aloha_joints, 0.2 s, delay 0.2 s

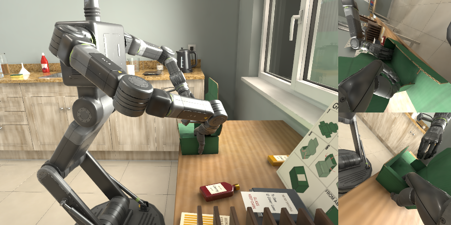R joints 61 25 -84 65 107 -66 -87, 452 -78 779, -1 0 -100, -40 91 0, 3, tips 16 46 122, 19 65 125, 4 63 124, -13 60 121, -28 83 110. L joints 64 59 -98 120 36 -32 -9, 400 150 847, 49 9 -87, -12 99 4, 3, tips 16 -35 123, 21 -53 126, 7 -53 124, -14 -51 122, -27 -53 109. Torso joints 339. Base. Camera 524 -955 1216, -21 93 -29, 98 21 -3
[1.112, 1.023, -1.702, 2.103, 0.622, -0.554, -0.161, 0.03, 0.016, -0.035, 0.123, 0.021, -0.053, 0.126, 0.007, -0.053, 0.124, -0.014, -0.051, 0.122, -0.027, -0.053, 0.109, 1.069, 0.437, -1.467, 1.127, 1.874, -1.149, -1.512, 0.03, 0.016, 0.046, 0.122, 0.019, 0.065, 0.125, 0.004, 0.063, 0.124, -0.013, 0.060, 0.121, -0.028, 0.083, 0.110, 0.339, 0.000, 0.000, 0.000]

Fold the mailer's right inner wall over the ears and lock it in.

[0.959, 1.011, -1.515, 2.238, 0.424, -0.723, 0.231, 0.50, 0.016, -0.013, 0.124, 0.021, -0.079, 0.126, 0.004, -0.077, 0.126, -0.012, -0.076, 0.122, -0.028, -0.078, 0.110, 1.070, 0.438, -1.468, 1.132, 1.871, -1.147, -1.505, 0.00, 0.020, 0.081, 0.100, 0.020, 0.043, 0.116, 0.004, 0.052, 0.119, -0.012, 0.056, 0.119, -0.028, 0.082, 0.110, 0.339, 0.000, 0.000, 0.000]
